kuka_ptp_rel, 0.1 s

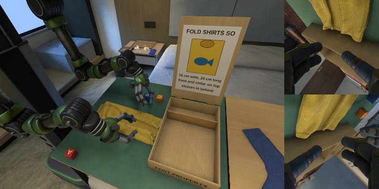R joints -8 8 111 0 -79 -87, 616 -56 112, 42 71 -56, -48 70 52, 30, tips 0 -24 146, 12 23 146, -12 23 146. L joints -3 8 111 0 -79 -86, 626 100 113, 48 -67 -56, 42 74 -52, 31, tips 0 25 145, 12 -23 147, -12 -24 146. Torso joints 568. Base. Camera 816 -364 607, -31 68 -66, 93 36 -7

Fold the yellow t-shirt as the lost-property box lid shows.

R: PTP_REL {A1 -0.13, A2 0.52, A3 -0.52, A4 -0.05, A5 0.12, A6 -3.17}
R: GRIP(30.1)
L: PTP_REL {A1 -0.06, A2 0.46, A3 -0.43, A4 -0.01, A5 0.16, A6 -3.75}
L: GRIP(30.2)
